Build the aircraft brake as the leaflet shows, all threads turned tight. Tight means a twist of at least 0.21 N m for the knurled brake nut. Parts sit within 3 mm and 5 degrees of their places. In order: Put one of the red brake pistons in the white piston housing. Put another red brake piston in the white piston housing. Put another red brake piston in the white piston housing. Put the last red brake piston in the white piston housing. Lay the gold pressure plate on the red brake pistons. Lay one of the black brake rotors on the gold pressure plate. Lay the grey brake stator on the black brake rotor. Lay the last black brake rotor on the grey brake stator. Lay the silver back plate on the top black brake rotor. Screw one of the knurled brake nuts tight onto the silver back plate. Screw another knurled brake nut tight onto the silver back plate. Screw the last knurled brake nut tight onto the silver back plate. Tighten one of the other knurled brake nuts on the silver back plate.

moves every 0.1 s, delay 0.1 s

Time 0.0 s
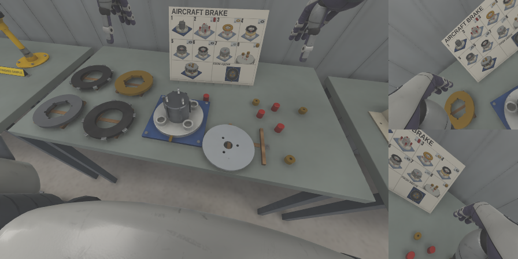C555 R571548352500600500518500598096t515488623i521606624m504606625r487607622l472604602e623538279 L452542359500600500482500402096t515512623i521394624m504394625r487393622l472396602e386538301 E511555

hold
B500504500
B500514500
B500528500
B500542500
B500552500
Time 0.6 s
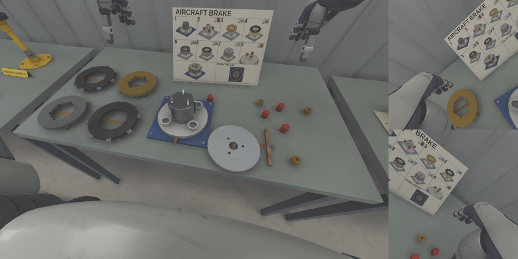C555 R571549352499600500518500598096t515488623i521606624m504606625r487607622l472604602e624538278 L451542359499600500482500402096t515512623i521394624m504394625r487393622l472396602e387538301 E511555

B501560500
B501563500
B500562500
B500557500
B500549501
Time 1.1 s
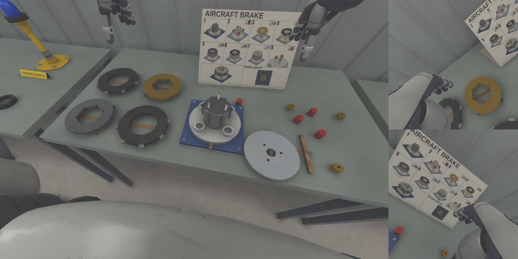C555 R571548351500600500518500598096t515488623i521606624m504606625r487607622l472604602e627538278 L452542359500600500482500402096t515512623i521394624m504394625r487393622l472396602e389538300 E511555

B500537501
B500524500
B500511499
hold
hold
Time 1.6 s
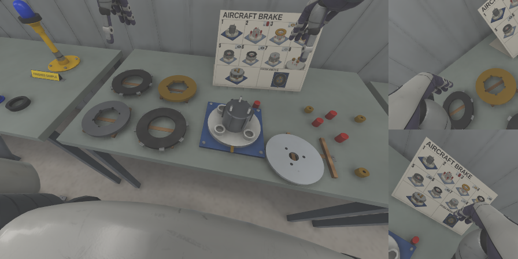C555 R571548351500600500518500598096t515488623i521606624m504606625r487607622l472604602e624538278 L452542359500600500482500402096t515512623i521394624m504394625r487393622l472396602e387538301 E511555

hold
hold
hold
hold
hold
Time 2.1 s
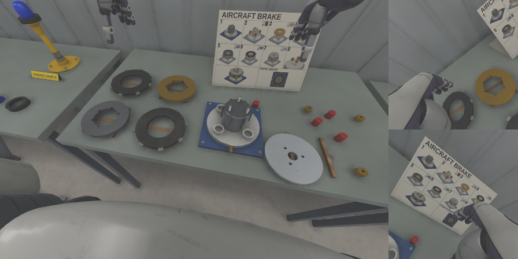C555 R571548352500600500518500598096t515488623i521606624m504606625r487607622l472604602e624538279 L452542359500600500482500402096t515512623i521394624m504394625r487393622l472396602e386538301 E511555

E499500
E483499
E455497
E424494
E405493
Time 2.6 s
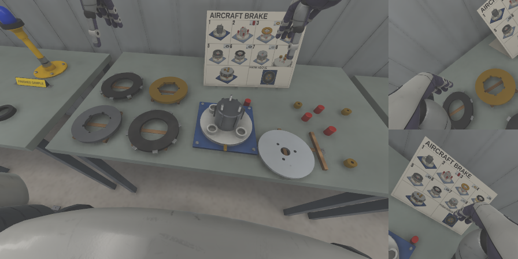C555 R559549358500600500508500600096t515488623i521606624m504606625r487607622l472604602e618538290 L439542353500600500492500400096t515512623i521394624m504394625r487393622l472396602e380538289 E505554

E408493
E431495
hold
hold
hold
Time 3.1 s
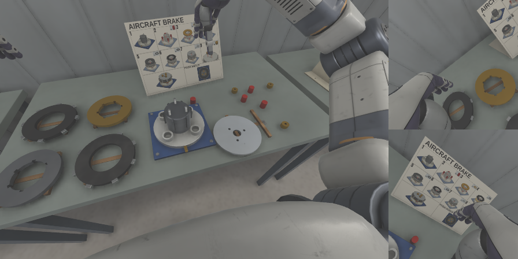C553 R507549369500600500470500595096t515488623i521606624m504606625r487607622l472604602e587538329 L397543320500600500530500405096t515512623i521394624m504394625r487393622l472396602e366539238 E483553

hold
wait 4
Li501500500r500511501l500502501
Li502500500m501500500r500542494l502524507
Lm502500500r502564467l506554496
Li502500500r503553448l507562468
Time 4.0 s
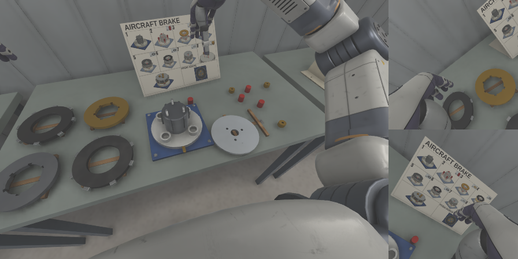C553 R505549369500600500469500595096t515488623i521606624m504606625r487607622l472604602e586538330 L396543319500600500531500405096t515512623i522395624m504394625r487420621l473409608e366539236 E483553

Lr502525453l504540454
Ll502513464
Lr500500492
Lr500500497
Ll501500498
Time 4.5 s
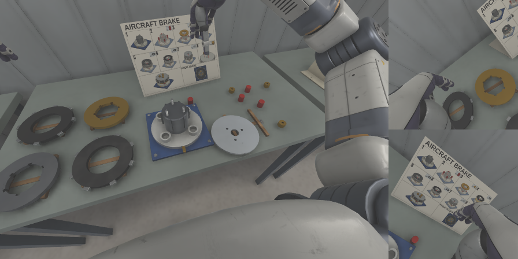C553 R505549369500600500469500595096t515488623i521606624m504606625r487607622l472604602e586538330 L396543319500600500531500405096t515512623i524395624m506394625r490460567l479461563e366539236 E483553

L500499502501500501500
L500498505503501502500l500500498
L500496509506502503500l500500498
L500494513508503504500e500497498
L499491515511504505500e500497497
L499488518513505506500l500500499e500497497
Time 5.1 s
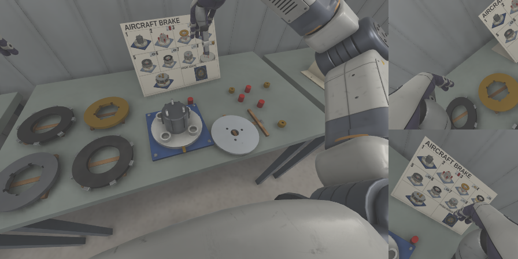C553 R505549369500600500469500595096t515488623i521606624m504606625r487607622l472604602e586538330 L396541322496600506529507405096t515512623i524395624m506394625r490460566l479461561e366539236 E483553

L500485520515506508500e499499496
L501482522517508510500e500497497
L503479523519509512500e499498495
L505475523521510514500e499498495
L508471522522512516500e499498495
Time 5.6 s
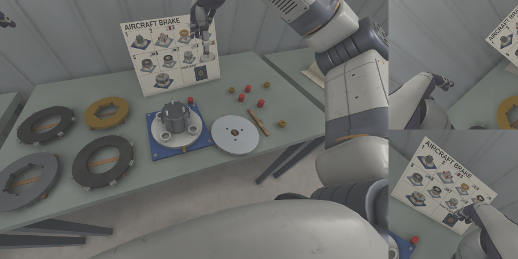C553 R505549369500600500469500595096t515488623i521606624m504606625r487607622l472604602e586538330 L395533333484593532515535407096t515512623i524395624m506394625r490460566l478461560e366537235 E483553

L512468521523514518500e499497494
L517468518524515520500e500496495
L520468515524516522500e499495492
L522472512524516524500e499497493
L521480511522517525500e499499493
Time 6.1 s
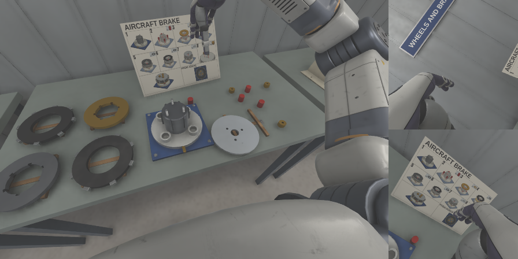C553 R505549369500600500469500595096t515488623i521606624m504606625r487607622l472604602e586538330 L401517344470566569478566428096t515512623i524395624m506394625r490460566l478461560e366536232 E483553

L521491511520517526500e498502493
L522500508518518527500e499500493
L526509504516520529500e498500491
L530518498513522530500e499500493
L532528493511524531500e498502492
